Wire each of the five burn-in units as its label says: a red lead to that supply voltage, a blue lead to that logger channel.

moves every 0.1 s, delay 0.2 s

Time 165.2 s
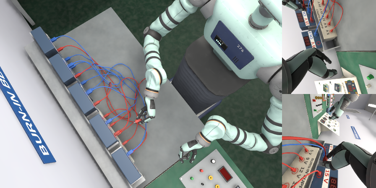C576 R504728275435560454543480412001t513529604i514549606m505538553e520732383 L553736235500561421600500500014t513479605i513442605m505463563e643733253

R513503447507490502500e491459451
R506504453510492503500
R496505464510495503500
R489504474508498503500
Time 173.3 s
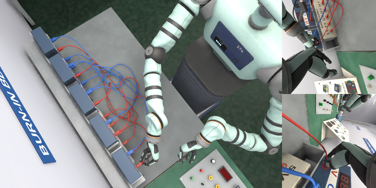C576 R506735236433558453558500418000t514532604i514549605m506536556e521709348 L553737235500562421600500500014t513479605i513442605m505463563e643733253

R517488515503497497500i500501500
R523482524507495495500m500500502
R526479533510496493500t500498500i500500499
R523480538509502494500t501496500i500503500m499500502e483494515
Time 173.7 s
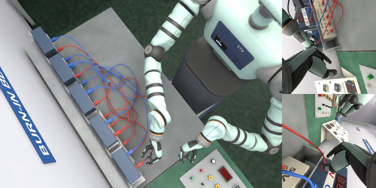C576 R510732239435560452559500420013t512522604i513559606m506536560e520710350 L554736235500562421600500500014t513479605i513442605m505463563e643733253

R519484538505508497500i500503500e484495515
R516489534501511499500e492504513
R512493528498512501500t500499500
R509496521495511504500
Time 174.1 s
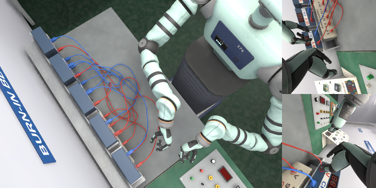C576 R520725254439569461558505418016t513519604i513560605m505536562e513709357 L554736235500562421600500500014t513479605i513442605m505463563e643733253

R507498515492509506500
R504499508494506504500
R501498503498502502500
hold
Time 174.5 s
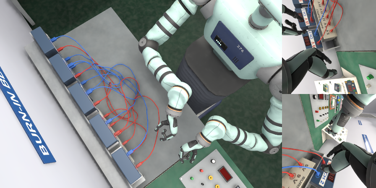C576 R524723263430563466544501410018t513518604i513560606m505536562e515716361 L554736235500562421600500500014t513479605i513442605m505463563e643733253

R500499501
hold
hold
hold
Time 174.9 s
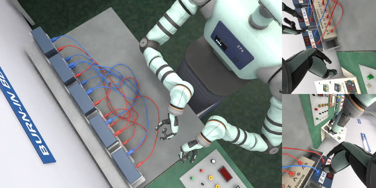C576 R524723264429561466542500409018t513518604i513560606m505536562e515717362 L554736235500562421600500500014t513479605i513442605m505463563e643733253

hold
hold
hold
hold
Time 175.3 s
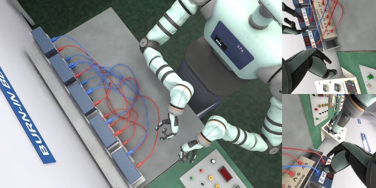C576 R524723264429561466542500409018t513518604i513560606m505536562e515717362 L554736235500562421600500500014t513479605i513442605m505463563e643733253

hold
hold
hold
hold
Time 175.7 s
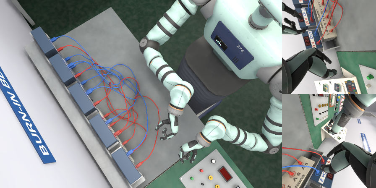C576 R524723264429561466543500409018t513518604i513560606m505536562e515717362 L554736235500562421600500500014t513479605i513442605m505463563e643733253

done
